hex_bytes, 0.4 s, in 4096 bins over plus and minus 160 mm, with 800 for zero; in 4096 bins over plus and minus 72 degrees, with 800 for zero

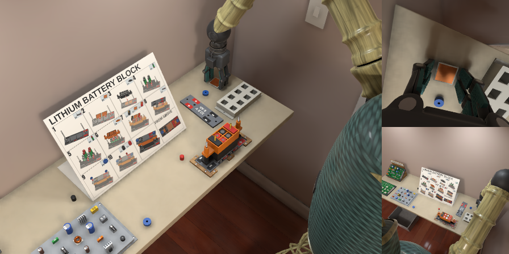R 98 1092 1228, 1 100 0, 78 0 -63, 59. Camera 1964, 0 75 67, 100 0 0

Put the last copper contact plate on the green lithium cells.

7FF7FF800800800800B29
